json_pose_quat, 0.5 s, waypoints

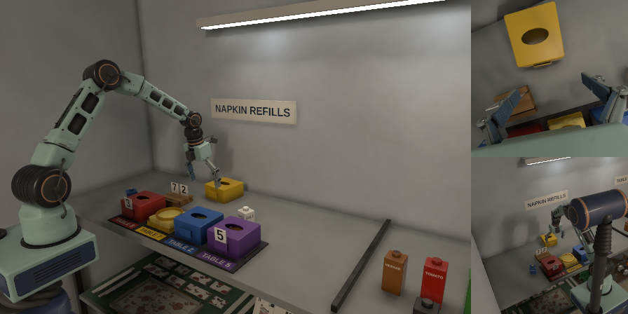R 625 -39 98, 20 -2 -98, -8 -100 0, 138. Base. Camera -323 -917 562, 77 58 -27, 60 -80 -3
{"arm": {"position": [0.625, -0.039, 0.098], "rotation": [0.004, 0.994, -0.040, 0.098], "gripper": 0.138}, "base": [0.000, 0.000, 0.000]}

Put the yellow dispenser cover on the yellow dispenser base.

{"arm": {"position": [0.735, -0.040, 0.090], "rotation": [0.008, 0.993, -0.063, 0.104]}}
